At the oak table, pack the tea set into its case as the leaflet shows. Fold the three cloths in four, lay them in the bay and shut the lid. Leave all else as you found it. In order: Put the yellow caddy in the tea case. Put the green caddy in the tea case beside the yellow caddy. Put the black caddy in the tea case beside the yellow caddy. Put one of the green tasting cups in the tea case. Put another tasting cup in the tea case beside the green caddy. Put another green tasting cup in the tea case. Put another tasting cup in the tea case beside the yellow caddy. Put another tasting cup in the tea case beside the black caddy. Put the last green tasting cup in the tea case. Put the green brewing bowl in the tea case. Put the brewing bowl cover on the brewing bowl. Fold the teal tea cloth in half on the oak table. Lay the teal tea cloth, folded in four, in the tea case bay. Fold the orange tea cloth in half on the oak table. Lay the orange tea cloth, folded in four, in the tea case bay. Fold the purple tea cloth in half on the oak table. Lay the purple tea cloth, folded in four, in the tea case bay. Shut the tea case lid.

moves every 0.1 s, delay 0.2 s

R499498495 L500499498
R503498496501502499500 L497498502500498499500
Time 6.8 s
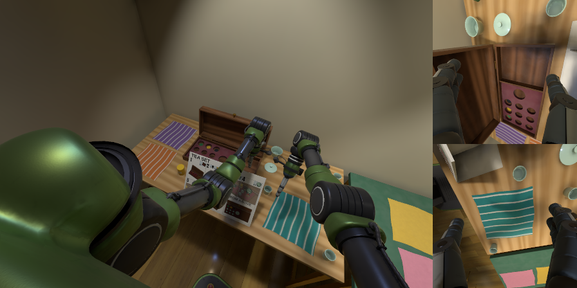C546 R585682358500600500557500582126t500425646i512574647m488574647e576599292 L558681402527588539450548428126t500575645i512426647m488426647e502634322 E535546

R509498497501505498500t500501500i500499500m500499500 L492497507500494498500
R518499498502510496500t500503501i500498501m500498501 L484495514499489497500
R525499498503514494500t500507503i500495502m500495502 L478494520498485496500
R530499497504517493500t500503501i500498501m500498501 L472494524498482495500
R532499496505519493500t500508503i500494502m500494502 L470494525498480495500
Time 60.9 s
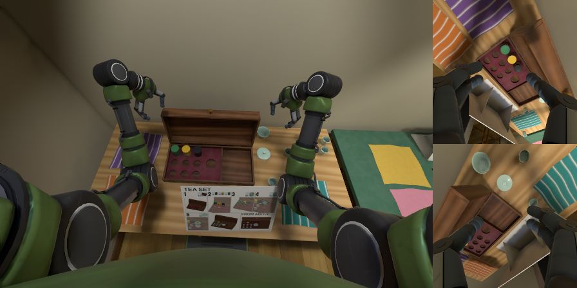C560 R574646366501600500567499426067t500457645i512542646m488542647e573643286 L438642372501600500568499574067t500543645i512459646m488459647e442641294 E503560

B513437493
B514435493
B513436493
B513437493
B513440493
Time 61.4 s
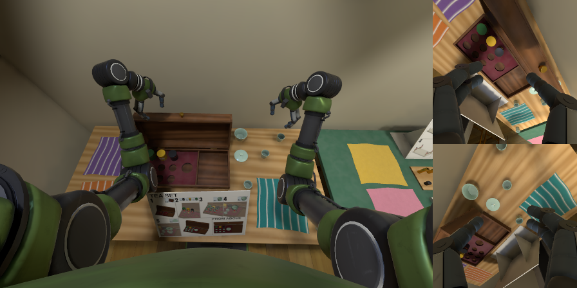C560 R573647366500600500567500426067t500457645i512542646m488542647e570643285 L436642372500600500568500574067t500543645i512459646m488459647e439641294 E503560

B512445494
B510453495
B508461496
B507471497
B504481498
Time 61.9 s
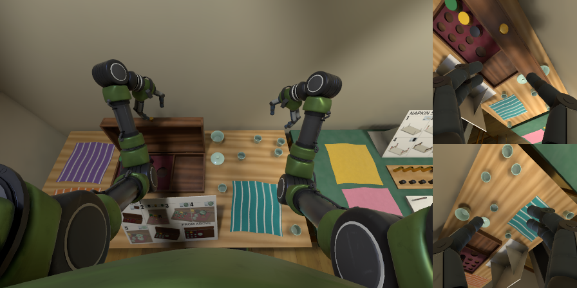C560 R572647365500600500567500426067t500457645i512542646m488542647e568643285 L436642372500600500568500574067t500543645i512459646m488459647e437641293 E503560

B502492499
hold
hold
hold
hold
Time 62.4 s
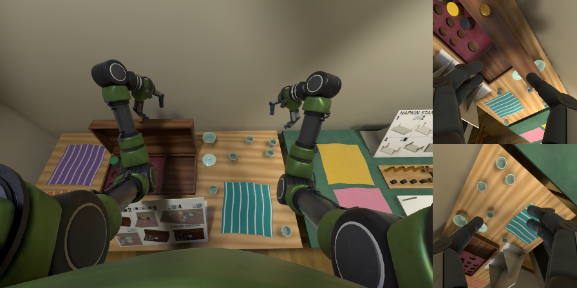C560 R572647365500600500567500426067t500457645i512542646m488542647e569643285 L435642372500600500568500574067t500543645i512459646m488459647e438641294 E503560

hold
R505505501 L513500498500503500500
R506511502500501500500 L523502496500506500500
R508519505500503500500 L538505494500510500500
R510525507500504500500 L549506493500513500500
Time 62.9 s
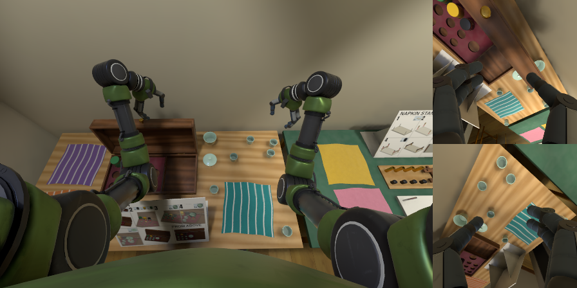C560 R573647366500600500567500426067t500457645i512542646m488542647e570643285 L436642372500600500568500573067t500543645i512459646m488459647e439641294 E503560

R512529509500504500500 L557507492500514500500
R513531509501504500500 L560507492500515500500
R514531509501504500500 L561508491500515500500
R514530509501504500500t500501500i500499500m500499500 L560508492500516500500
R513529510500504500500 L559508492500515499500
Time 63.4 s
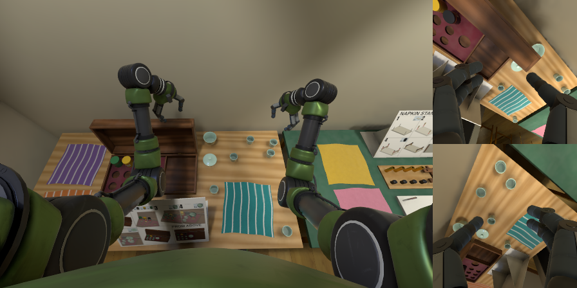C560 R578658370500600500564500423067t500457645i512542646m488542647e571645283 L458645369500600500581500559067t500543645i512459646m488459647e448643292 E503560

R512530510500504500500 L559508492500515499500
R512530510500504500500 L559508492500515499500
R512530509501504500500 L559508492500516500500
R513529509501504499500 L559508492500516500500
R513530509501505499500 L557512491500516499500
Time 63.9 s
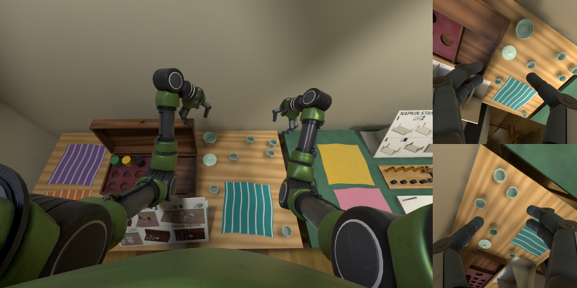C560 R583672374500600499559500419066t500458645i512541646m488541647e572645282 L485649367500600500592501539067t500543645i512459646m488459647e457643291 E503560

R513530509500505500500 L551523491500515499500
R512530509500504500500t500501500i500499500m500499500 L543535491501515499500
R511529509501504500500 L535545491501515499500
R511530509501504500500 L530550491500515499500t500499500i500501500m500501500
R510530508 L527552492500515499500
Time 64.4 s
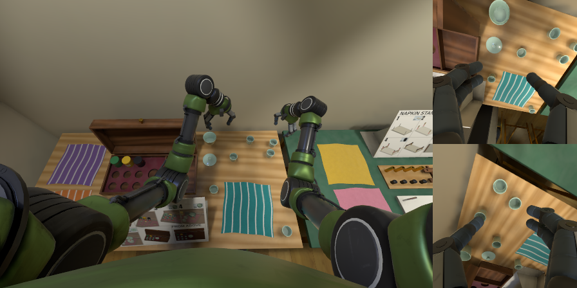C560 R589686379500600499553500415066t500458645i512541646m488541647e573644283 L509657364499600500599501516067t500543645i512459646m488459647e465643290 E503560

R508531507500503499500 L526552492500515500500
R505532505 L526553492500515500500
R503534504 L526553491500515499500t500499500
R501534503 L524553492501514499500m500501500
R500533502501500500500 L521554494501512499500
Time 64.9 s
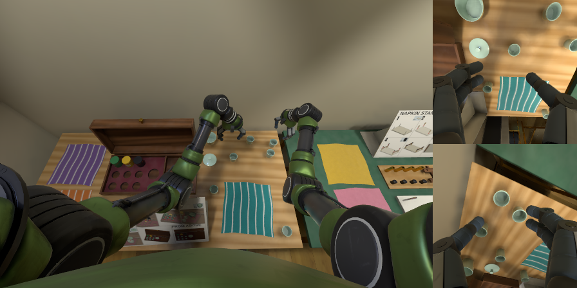C560 R594700383500600499549499413065t500459645i512540646m488540647e575643285 L522680360499600499600501492066t500542645i512459646m488459647e468644286 E503560

R499533501 L514556497501508499500
R499534500 L507558500
R498534499 L502559501
R499533499 L499558501500501500500
R498528499 L499550500
